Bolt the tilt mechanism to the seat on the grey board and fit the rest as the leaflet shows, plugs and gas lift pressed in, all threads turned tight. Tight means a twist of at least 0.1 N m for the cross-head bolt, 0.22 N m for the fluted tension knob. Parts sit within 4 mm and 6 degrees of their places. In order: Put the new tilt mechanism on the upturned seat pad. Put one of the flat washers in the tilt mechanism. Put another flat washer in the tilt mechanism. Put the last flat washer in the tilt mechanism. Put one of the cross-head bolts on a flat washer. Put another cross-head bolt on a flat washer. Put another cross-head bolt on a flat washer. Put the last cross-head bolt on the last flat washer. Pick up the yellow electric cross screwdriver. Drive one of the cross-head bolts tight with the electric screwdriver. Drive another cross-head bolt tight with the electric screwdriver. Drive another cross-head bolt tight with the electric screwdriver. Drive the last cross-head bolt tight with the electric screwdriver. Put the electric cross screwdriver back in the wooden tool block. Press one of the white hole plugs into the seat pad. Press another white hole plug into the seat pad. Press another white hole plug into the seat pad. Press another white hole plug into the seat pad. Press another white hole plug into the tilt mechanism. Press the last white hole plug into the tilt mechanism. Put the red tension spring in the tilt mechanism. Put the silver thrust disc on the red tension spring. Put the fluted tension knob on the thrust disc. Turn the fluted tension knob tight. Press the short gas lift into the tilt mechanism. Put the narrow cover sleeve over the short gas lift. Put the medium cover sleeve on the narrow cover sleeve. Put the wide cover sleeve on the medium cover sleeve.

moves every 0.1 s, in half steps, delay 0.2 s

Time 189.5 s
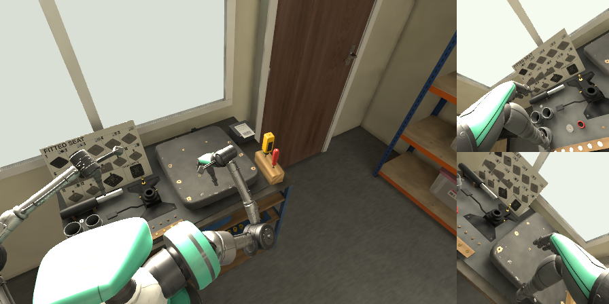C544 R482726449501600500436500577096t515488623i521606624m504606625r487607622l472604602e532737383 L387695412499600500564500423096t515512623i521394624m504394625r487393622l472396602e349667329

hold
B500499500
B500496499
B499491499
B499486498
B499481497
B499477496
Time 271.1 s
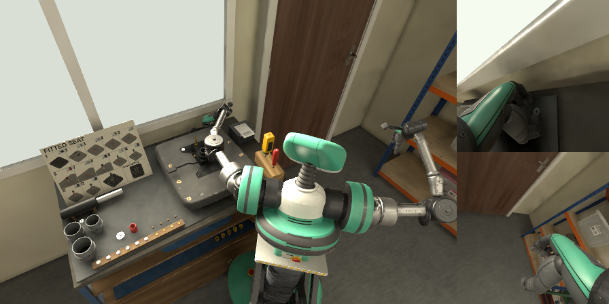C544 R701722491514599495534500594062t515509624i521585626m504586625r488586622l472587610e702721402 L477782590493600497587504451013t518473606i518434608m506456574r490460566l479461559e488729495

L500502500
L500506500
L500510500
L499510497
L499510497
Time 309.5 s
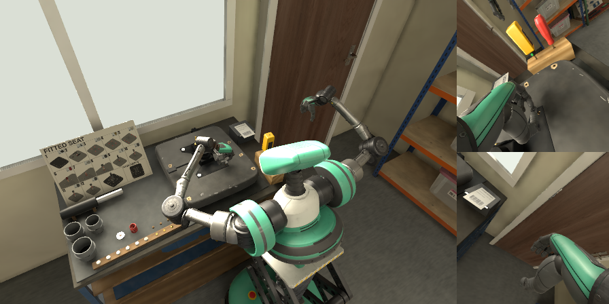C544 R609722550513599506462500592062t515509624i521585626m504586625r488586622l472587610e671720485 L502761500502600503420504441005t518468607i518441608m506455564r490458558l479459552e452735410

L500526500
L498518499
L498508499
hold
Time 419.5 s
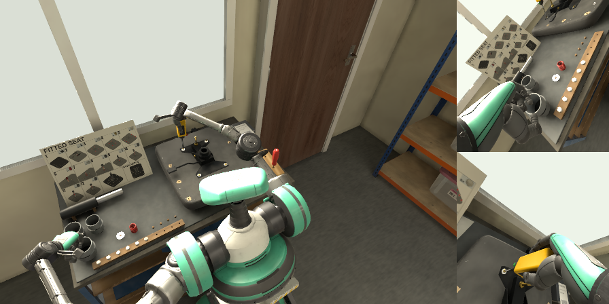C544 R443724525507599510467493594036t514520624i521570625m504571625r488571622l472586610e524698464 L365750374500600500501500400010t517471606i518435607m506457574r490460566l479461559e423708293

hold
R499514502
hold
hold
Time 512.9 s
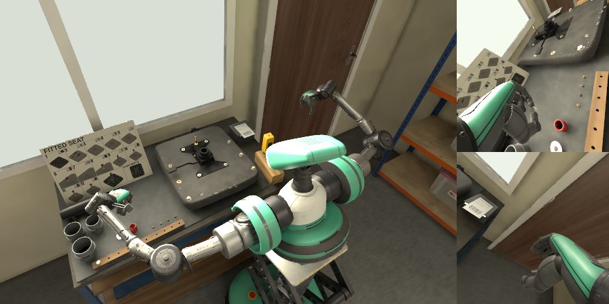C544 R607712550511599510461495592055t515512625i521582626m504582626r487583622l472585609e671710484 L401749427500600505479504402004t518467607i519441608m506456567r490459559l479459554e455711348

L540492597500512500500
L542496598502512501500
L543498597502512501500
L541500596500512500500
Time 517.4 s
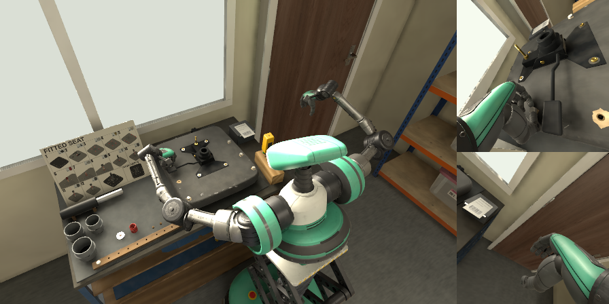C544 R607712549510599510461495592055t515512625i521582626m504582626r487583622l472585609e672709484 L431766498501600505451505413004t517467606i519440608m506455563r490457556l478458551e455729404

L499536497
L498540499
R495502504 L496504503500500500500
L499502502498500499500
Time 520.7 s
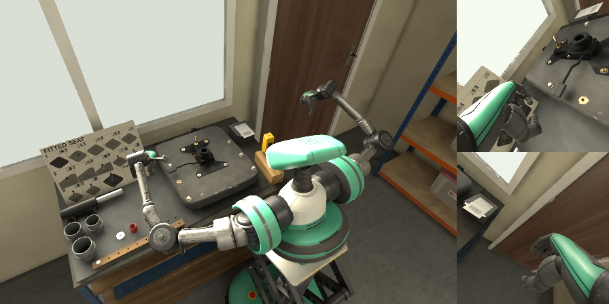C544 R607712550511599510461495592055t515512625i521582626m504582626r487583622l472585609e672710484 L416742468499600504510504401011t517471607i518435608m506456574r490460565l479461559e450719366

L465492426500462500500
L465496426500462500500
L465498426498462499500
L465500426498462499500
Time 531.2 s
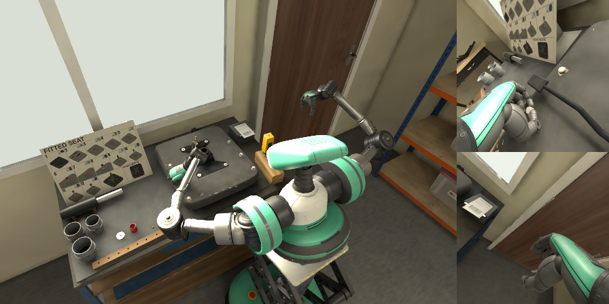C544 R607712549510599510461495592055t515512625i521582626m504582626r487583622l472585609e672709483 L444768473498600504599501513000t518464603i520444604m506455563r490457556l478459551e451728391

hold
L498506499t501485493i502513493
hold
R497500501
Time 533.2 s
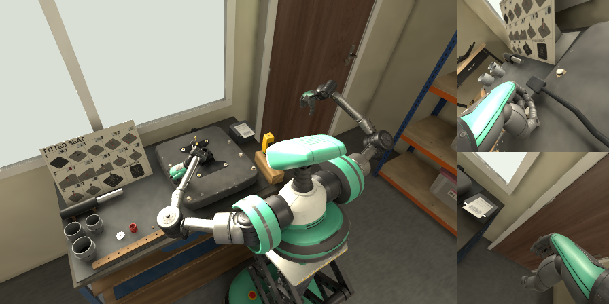C544 R607712550511599510461495592055t515512625i521582626m504582626r487583622l472585609e672709484 L445767474499600503599501512000t518460606i519450607m506455562r490457556l478459551e452728393

Lt502485489
hold
Lt502486489i504512490
hold
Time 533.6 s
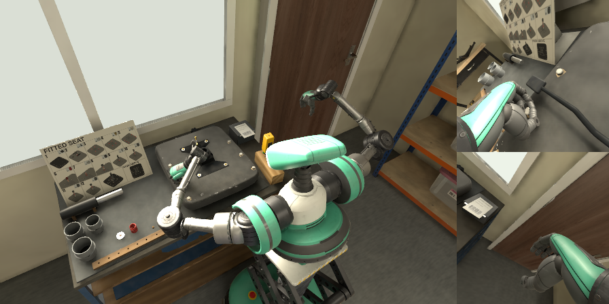C544 R607712550511599510461495592055t515512625i521582626m504582626r487583622l472585609e672709484 L445767474499600503599501513000t518460606i519450607m506455562r490457556l478459551e452728393

Lt501488490i503509491m500500501
Lt500498496i501499497m500502503r500502503l501501502
Lt499510500i499486501m500500506r500502507l501502506
Lt499516502i498481503m500501507r500502508l501501505
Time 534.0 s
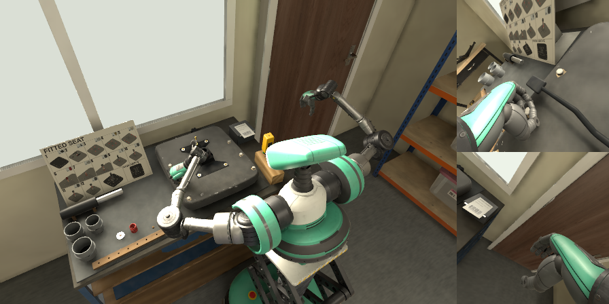C544 R607712550511599510461495592055t515512625i521582626m504582626r487583622l472585609e672709483 L445767474499600503599501513000t518460605i520450606m506455563r490457556l478459551e452728393

Lm500500506r500501506l500501503
L500500500t499507501i498493501m500500506r500501503l500500502
Lm500500504r500500502
Lt500499500i500501500
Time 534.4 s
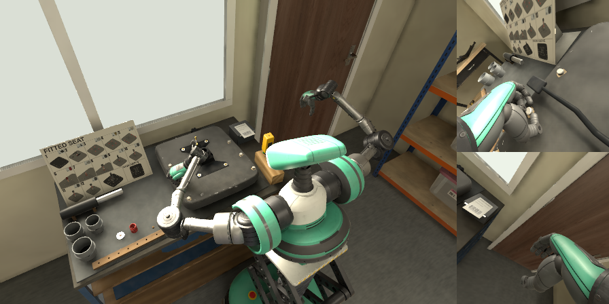C544 R607712550511599510461495592055t515512625i521582626m504582626r487583622l472585609e672709484 L445767474499600503599501513015t518474606i518431608m506456571r490459564l478461556e452728393

Li500502500r500500501l500500502
Lt500499500
Lt500499500
L498492499t500499500i500501500l501500501
L497480494499500502500
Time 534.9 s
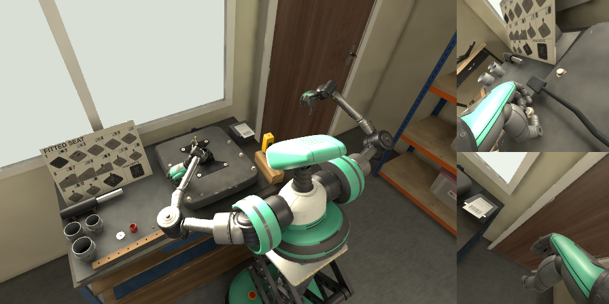C544 R607712550511599510461495592055t515512625i521582626m504582626r487583622l472585609e672709483 L445767474499600503599501513014t517474606i517433608m506456574r490460566l478461559e452728393

L495474488496500503500t500498501i500501500
L498482487494502503500
L499492490494502503500t500499500
L498496495
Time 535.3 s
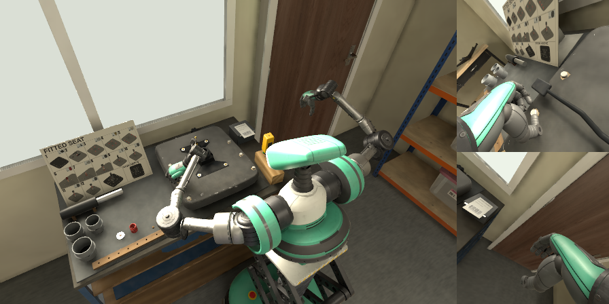C544 R607712550511599510461495592055t515512625i521582626m504582626r487583622l472585609e672709483 L444763472497600501599503512012t517472607i517434608m506456574r490460566l479461560e451727392

L501498498497500501500
hold
hold
L504506502t500499500i500502500
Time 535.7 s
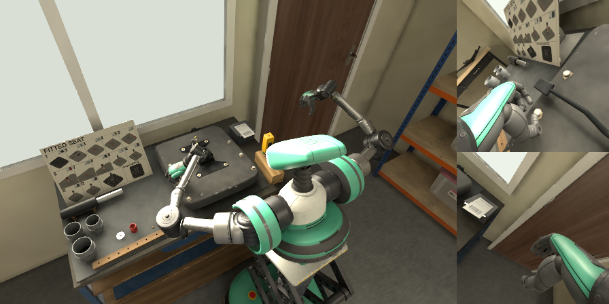C544 R607712550511599510461495592055t515512625i521582626m504582626r487583622l472585609e672709483 L444763471496600498599504512012t517472606i517434608m506456574r490460566l479461560e451727392

L505512503t501497499i501504498m500500499r500500498l500500499
L504514502t500499500i500501500m500500501r500501500l500501500
L503512499t500501500m500500501r500500501l500501500
L501508498r500500501l500500501
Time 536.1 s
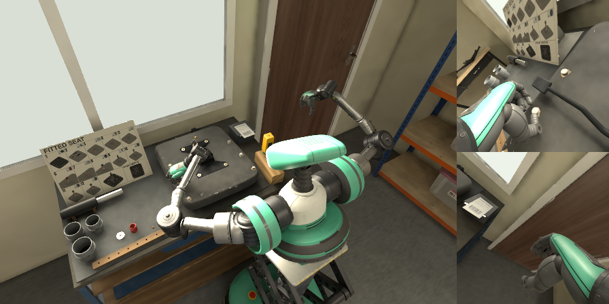C544 R607712550511599510461495592055t515512625i521582626m504582626r487583622l472585609e672709483 L445765472496600498599504512008t518470606i518436607m506456574r490460565l479461559e452727393

Lt500499500i500503500
Lt500496500i501505500
L499498502i501505500
Lt500496500i501505500
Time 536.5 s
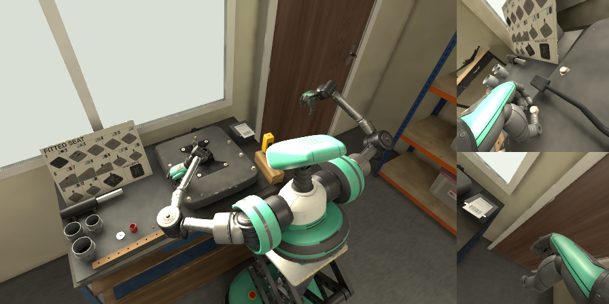C544 R607712550511599510461495592055t515512625i521582626m504582626r487583622l472585609e672709483 L445766472496600498599504512008t517470606i518438608m507457575r490460566l479461560e452728393

Li500505500
Lt500500501i500501500
Lt500499499i500503498m500500499r500500499l500500499
Lt500496497i501506496m500500497r500500497l501500497
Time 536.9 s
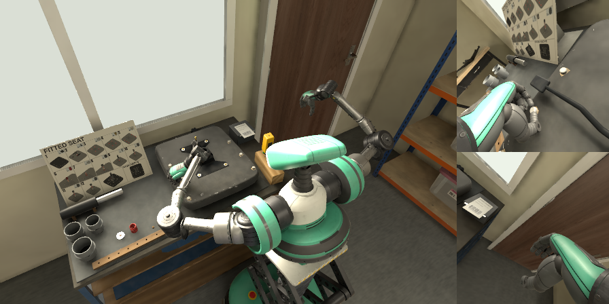C544 R607712550511599510461495592055t515512625i521582626m504582626r487583622l472585609e672709483 L445765472496600498599504512004t517467607i518441609m507457575r490460566l479461560e452728393

Lt501494496i502507495
Lm500500497r500500497l501499497
Lt501492496i502509495m500500497r500500497l501500497
Li501509496m500500497r500500497
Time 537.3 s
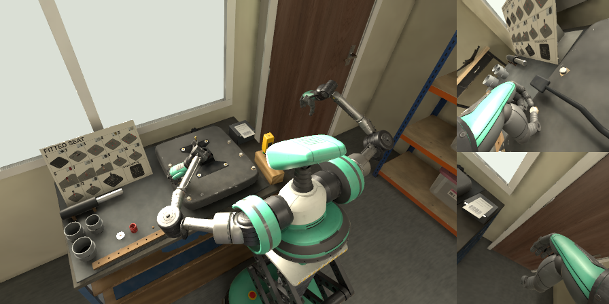C544 R607712550511599510461495592055t515512625i521582626m504582626r487583622l472585609e672709484 L445766472496600498599504512004t518467606i519441608m507456572r490460563l479461557e452728393

Lm500500497r500500497l500500498
Lt500491496i501511495m500500497r500500497l500500498
L500504500t501485492i503516491m500500497
L502510501t501483490i503517489m500500497r500499498l500499498
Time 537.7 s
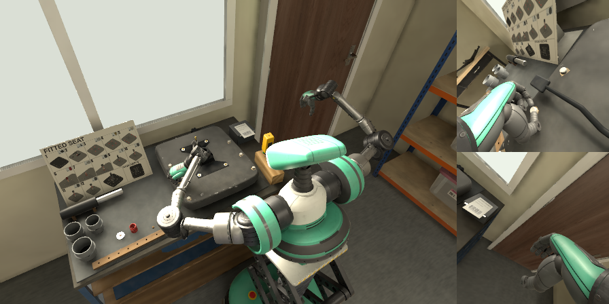C544 R607712550511599510461495592055t515512625i521582626m504582626r487583622l472585609e672709483 L445766472496600498599504512003t518467606i518441608m507456568r490460560l479461554e452728393

L501514498i504518489m500500497
L501520498r500499498
L500524500m500499498r499499499l500499499
L500528500
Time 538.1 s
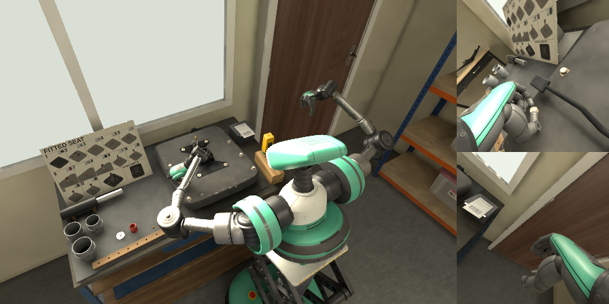C544 R607712550510599510461495592055t515512625i521582626m504582626r487583622l472585609e672709483 L445766472495600499599505512003t518467606i518441608m507456564r490459558l479460552e452728393

L501532498
L500536500r500499499l500499499
L500540500
L497502501498500499500
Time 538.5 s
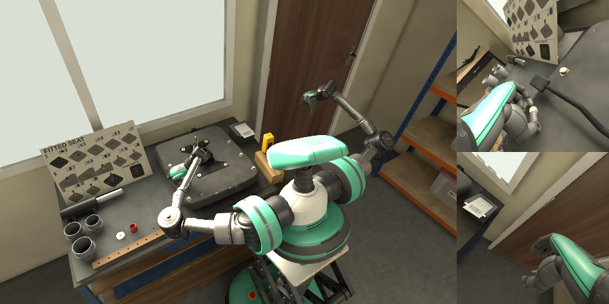C544 R607712549510599510461495592055t515512625i521582626m504582626r487583622l472585609e672709483 L445767472495600500599505512004t517466605i518440608m507455563r490458557l478458551e452729393

hold
hold
hold
R500500500
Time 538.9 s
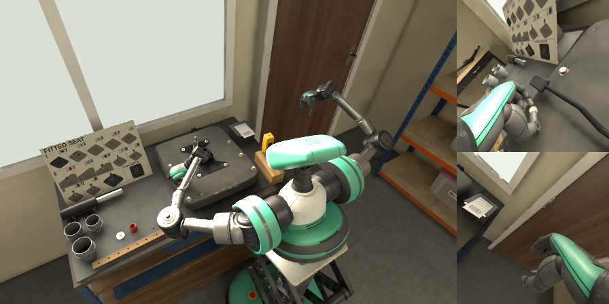C544 R607712550511599510461495592055t515512625i521582626m504582626r487583622l472585609e672709484 L445766472495600499599505512004t517467606i518441609m507455563r490458556l478458551e452729393

hold
L500502500498500499500
L501498498
L501494498498500499500
hold
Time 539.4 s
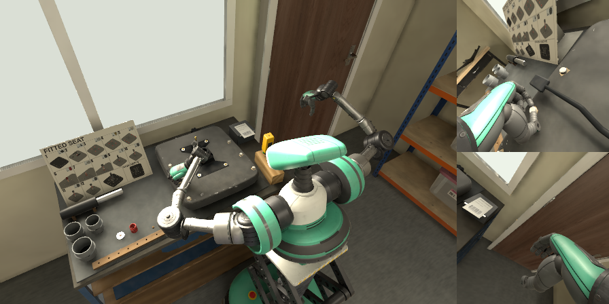C544 R607712550511599510461495592055t515512625i521582626m504582626r487583622l472585609e672709483 L445766472496600499599505512004t517467606i518441609m507455563r490458556l478458551e452729393

hold
Lt502485492i503516490r500499500
L501494498t501494497i502507496
Lt500501500i499500500r500501500
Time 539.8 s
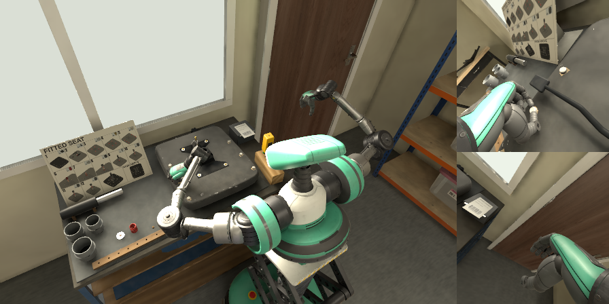C544 R606712550511599510461495592055t515512625i521582626m504582626r487583622l472585609e672709483 L445766472496600498599504512004t517467606i518441610m507455563r490458556l478458551e452728393

L498492499i499499500r500501500
L491482488500506500500t499502500i499497500
L479474472500512500500t500501500i500498500m500500501r500500501l500500501
L465478456500522500500t500506501i499494499m500501505r500501502l500502504
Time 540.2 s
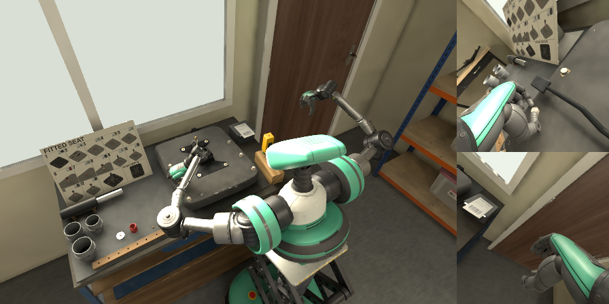C544 R607712550511599510461495592055t515512625i521582626m504582626r487583622l472585609e672709483 L444764471496600498599504510005t517468606i518440610m507455563r490459556l478458551e451728391

L457488445500530500500t499511500i498490498m500502507r500501506l500501503
L455496441500534500500t499511501i498489498m500501507r500501505l500501504
L455500441500536500500t499506500i499493499m500500506
L456502444500536500500r500500502l501502504
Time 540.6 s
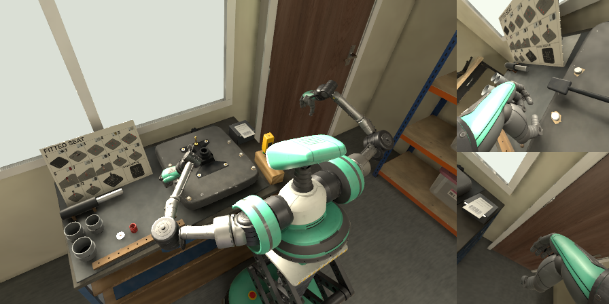C544 R607712550511599510461495592055t515512625i521582626m504582626r487583622l472585609e672709483 L434761459495600499599504487021t516479607i517429608m507457570r490460562l478459555e449723374

L456504444500536500500t500500499m500500503r500500502
L454506443501536498500r500500502l501501503
L454506443501534498500r500500502
L454510443500534500500r500500502
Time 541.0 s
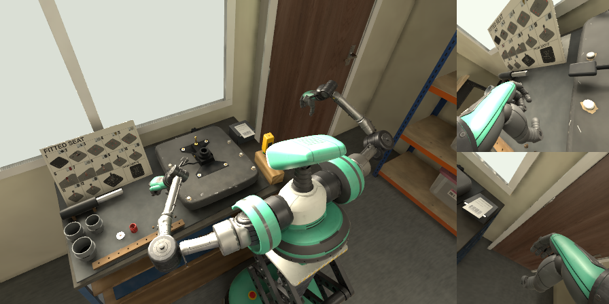C544 R607712550511599510461495592055t515512625i521582626m504582626r487583622l472585609e672709483 L425762448496600500593504464022t516479606i517428608m507457574r490460564l479461558e453715353

L456512444500536500500l500500501
L456512444500536500500
L456514444502536501500
L456516444503536499500e526484464
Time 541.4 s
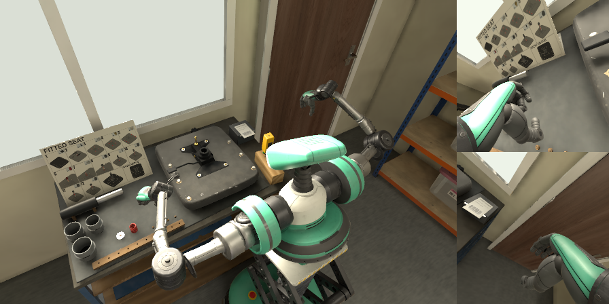C544 R607712550511599510461495592055t515512625i521582626m504582626r487583622l472585609e672709483 L416765436496600501580503440022t517479606i517428608m507457574r490460566l479461560e460706339

L455516445501536498500e523488471
L455518445500536500500e513494484
L456524446499534502500e508500490
L461518454501524503500
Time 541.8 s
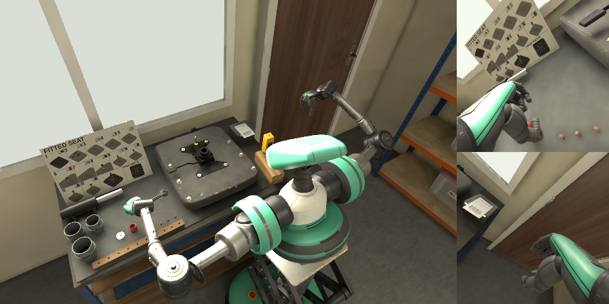C544 R607712550511599510461495592055t515512625i521582626m504582626r487583622l472585609e672709483 L406769424498600502562503421022t517479606i517428608m507457574r490460566l479461560e465703333

L471518461502514501500
L483512477500506500500
hold
hold
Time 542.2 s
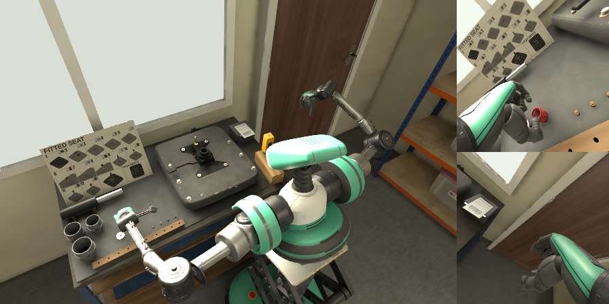C544 R607712550511599510461495592055t515512625i521582626m504582626r487583622l472585609e672709483 L399772416497600504552505415022t516479606i517428608m507457574r490460566l479461560e466704332

hold
hold
hold
L500512500
L499522502
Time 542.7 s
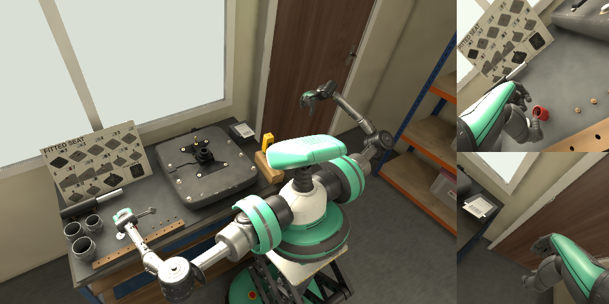C544 R607712550511599510461495592055t515512625i521582626m504582626r487583622l472585609e672709483 L399772416497600503552504414022t516479606i517428608m507457574r490460566l479461560e465704332

L500522500
L498516499500502500500
L498508499
L500502500500500500500t500497500i500503500
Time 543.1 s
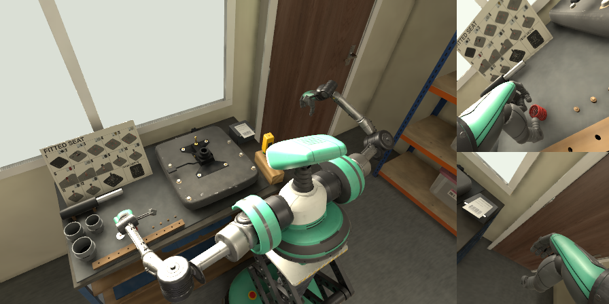C544 R607712550511599510461495592055t515512625i521582626m504582626r487583622l472585609e672709483 L399776416497600503551504414022t516479606i517428608m507457574r490460566l479461560e465704333

Lt501495500i501505500
L502500501i501505500
Li501505500
L502498501t500502500i500501500
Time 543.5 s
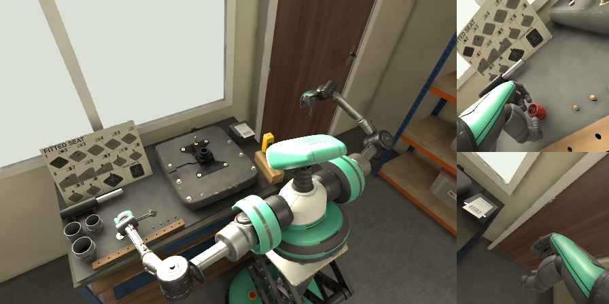C544 R607712550511599510461495592055t515512625i521582626m504582626r487583622l472585609e672709483 L399777416497600503551504414017t517476606i517431608m507457574r490460566l479461560e464704333

Lt499500500i500502499m500500499l500500499
Lt499498499i500503498m500500497r500500497l501500497
Lt500497499
Lt501496499i501504499m500500497r500500497
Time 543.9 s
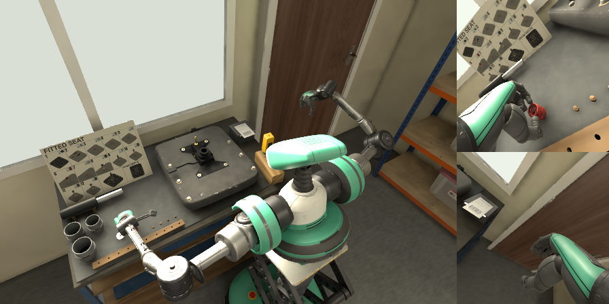C544 R607712550511599510461495592055t515512625i521582626m504582626r487583622l472585609e672709483 L399777416497600503551504414016t517476607i517433608m507457574r490460566l478461559e464704333

Lm500500497r500500497l501500497
Lm500500497
L500500500t500498499m500500497r500500497
Li500503499r500499498l500499499
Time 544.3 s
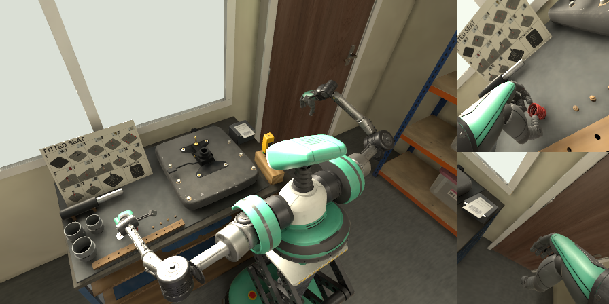C544 R607712550511599510461495592055t515512625i521582626m504582626r487583622l472585609e672709483 L399777416497600503551504414014t517474606i518434607m507457570r490460562l479461556e465704333

Lm500499499
Lr499499500
L503486504
L506458510
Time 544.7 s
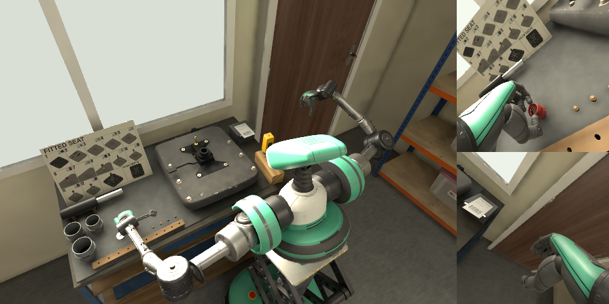C544 R607712550511599510461495592055t515512625i521582626m504582626r487583622l472585609e672709483 L399777416497600503551504414014t518474606i517434608m507456567r491459559l479460554e464704333

L514432524
L524416543500502500500
L534416559500504500500
L538424569500504500500
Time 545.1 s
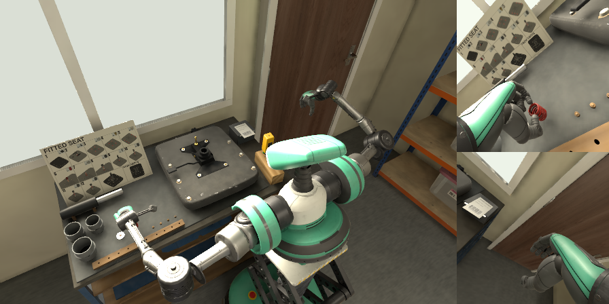C544 R607712550511599510461495592055t515512625i521582626m504582626r487583622l472585609e672709483 L402764422497600503551504414014t518474606i517434608m507456567r490459560l479460554e465703332

L541432575500504500500
L544440581501504498500i501504499
L549446586501504498500t500498499m500500499r500499499l500499499
L549454589500504500500t500497499i501506499m500500498r500499498
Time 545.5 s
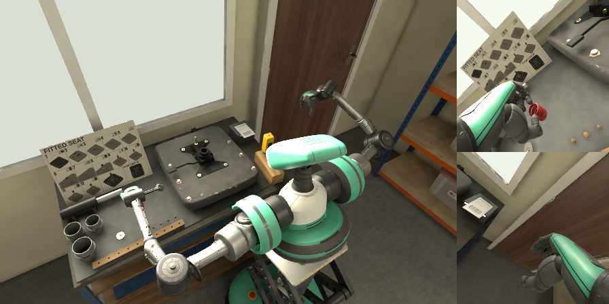C544 R607712550511599510461495592055t515512625i521582626m504582626r487583622l472585609e672709483 L410751435497600503548504413014t518474606i517434608m507456567r490459560l479460554e460706338

L548460590500504500500
L550464591500504500500i501506498l500500499
L552468592500504500500m500500499r500499499
L553472595502504501500
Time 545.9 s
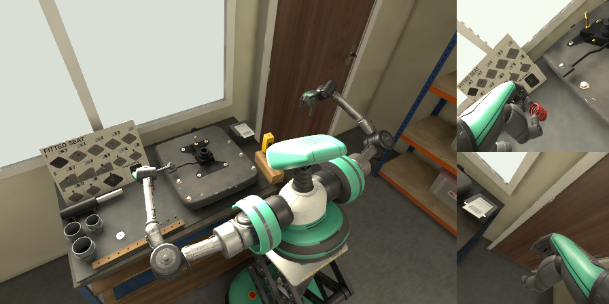C544 R607712550511599510461495592055t515512625i521582626m504582626r487583622l472585609e672709483 L420741455498600503546504411014t518474607i517434609m507456565r490458558l478459553e453713353

L553476595502504501500e482514591
L551478594500504500500
L553482595500504500500
L554488596500504500500
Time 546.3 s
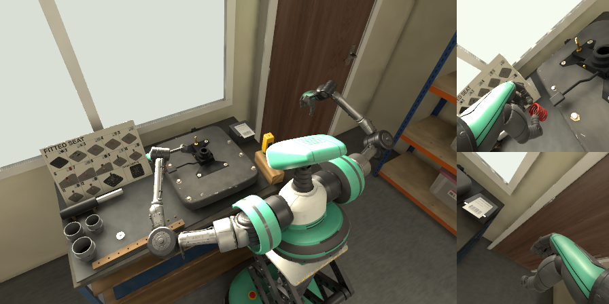C544 R607712550511599510461495592055t515512625i521582626m504582626r487583622l472585609e672709483 L432736475497600503543504410014t518474607i518434609m507456565r490458558l478459552e449716374

L554490596502504501500
L553492595502504501500
L553494595
L554496596502504501500e530488592
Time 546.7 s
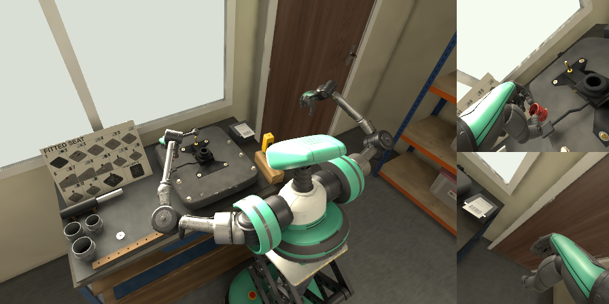C544 R607712550511599510461495592055t515512625i521582626m504582626r487583622l472585609e672709483 L443733496498600503540504409014t518474607i518434609m507456565r490458558l478459552e451718396

L554502596e536486588
L553504595502504501500e542488585
L548508583e543490576
L537510566
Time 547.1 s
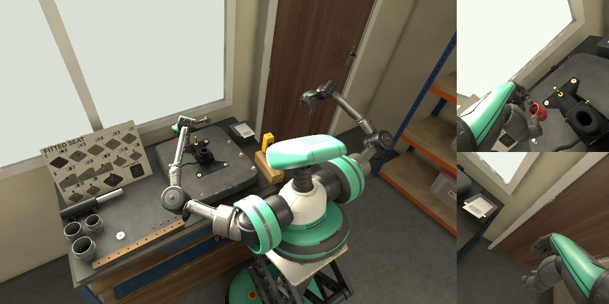C544 R607712550511599510461495592055t515512625i521582626m504582626r487583622l472585609e672709483 L455733517497600503538504408014t518474607i518434609m507456565r490458558l478459552e459715415

L521506541
L507502516
Lt499498499i500505497
Lt499499499i500504497m500500501r500500501
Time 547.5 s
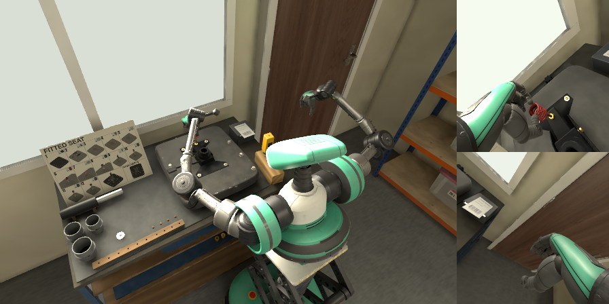C544 R607712550511599510461495592055t515512625i521582626m504582626r487583622l472585609e672709483 L462734529497600503537504407014t518474607i518434609m507456565r490458558l478459552e464714424

L500500500m500500502r500501502l501500501
L501508498502500501500i501504498l501500502
L500522496507500504500m500500502
L498538495507500504500
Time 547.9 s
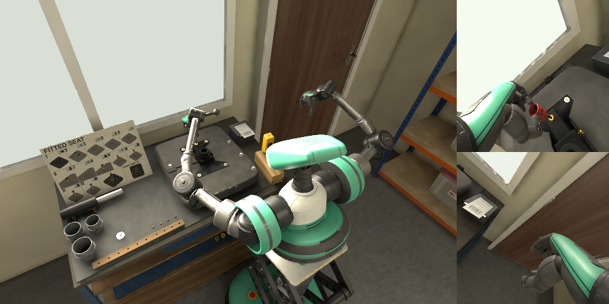C544 R607712550511599510461495592055t515512625i521582626m504582626r487583622l472585609e672709483 L462735529497600504537505407014t517474607i517434608m507456566r490458559l479459553e464714424

L499550497
L501548498
L500536500
L500520500
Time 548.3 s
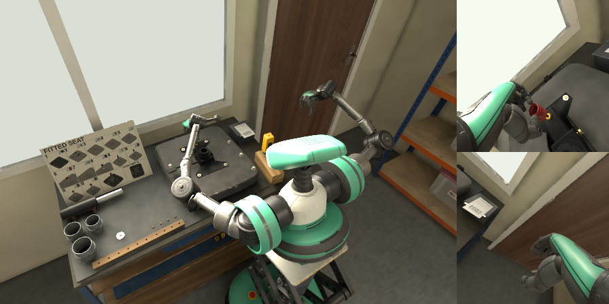C544 R607712550511599510461495592055t515512625i521582626m504582626r487583622l472585609e672709483 L462743529495600507537508408014t517474607i518434608m507456567r490458560l479459554e462720420

L501508498
hold
hold
hold
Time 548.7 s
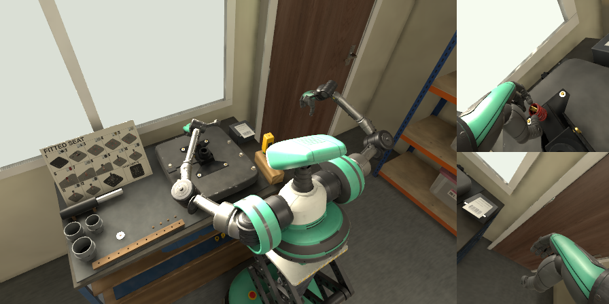C544 R607712550511599510461495592055t515512625i521582626m504582626r487583622l472585609e672709483 L462747529495600507537508407014t517474607i518434608m507456567r490459560l479459554e462721420

L499500502
L500502504
L500504504
L501506503
L500508500
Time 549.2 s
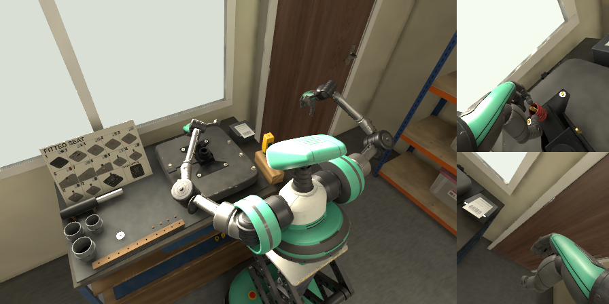C544 R607712550511599510461495592055t515512625i521582626m504582626r487583622l472585609e672709483 L462748529495600507537508407014t517474607i518434608m507456567r490459560l479459554e463722421

L501508498
L501508498
L501508498
hold
